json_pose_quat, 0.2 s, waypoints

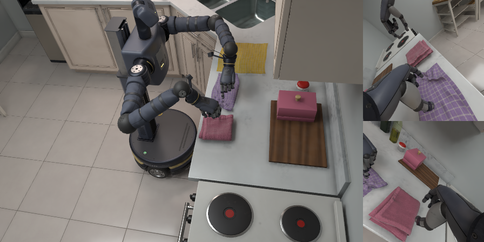R 493 -419 1056, 8 1 -100, 99 12 8, 26, tips 15 18 124, 15 75 125, 6 44 75, -10 40 66, -22 39 60. L 510 -159 958, 0 -4 -100, -1 100 -4, 50, tips 14 -2 124, 15 -91 125, 7 -44 74, -10 -40 66, -22 -40 59. Base. Camera 710 -1360 2196, -24 60 -77, 96 24 -11
{"right": {"position": [0.493, -0.419, 1.056], "rotation": [0.025, 0.662, 0.748, 0.032], "gripper": 0.026, "thumb": [0.015, 0.018, 0.124], "index": [0.015, 0.075, 0.125], "middle": [0.006, 0.044, 0.075], "ring": [-0.010, 0.040, 0.066], "little": [-0.022, 0.039, 0.060]}, "left": {"position": [0.510, -0.159, 0.958], "rotation": [0.001, 0.003, -1.000, 0.021], "gripper": 0.050, "thumb": [0.014, -0.002, 0.124], "index": [0.015, -0.091, 0.125], "middle": [0.007, -0.044, 0.074], "ring": [-0.010, -0.040, 0.066], "little": [-0.022, -0.040, 0.059]}, "base": [0.000, 0.000, 0.000]}

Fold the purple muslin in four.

{"right": {"middle": [0.005, 0.044, 0.074]}, "left": {"position": [0.510, -0.147, 0.957], "rotation": [0.002, 0.003, -1.000, 0.017], "gripper": 0.049, "thumb": [0.015, -0.003, 0.124], "ring": [-0.010, -0.040, 0.065], "little": [-0.022, -0.039, 0.060]}}
